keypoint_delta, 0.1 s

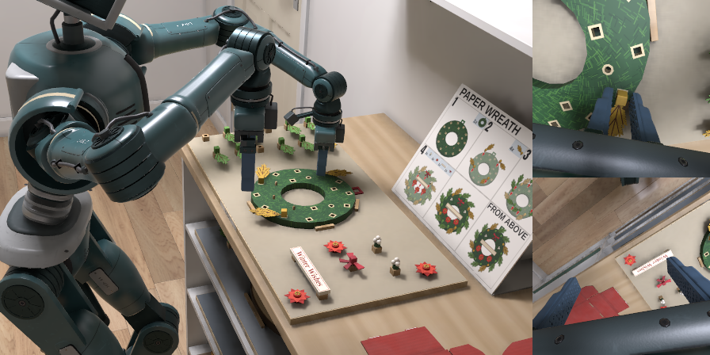R -10 629 1135, 0 100 0, 0 0 100, 110. L 161 888 1606, -2 100 0, 8 0 100, 22. Base. Camera 1778, 2 50 87, 100 -3 0

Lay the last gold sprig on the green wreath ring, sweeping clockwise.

R500500500 L500481505501500500499500500
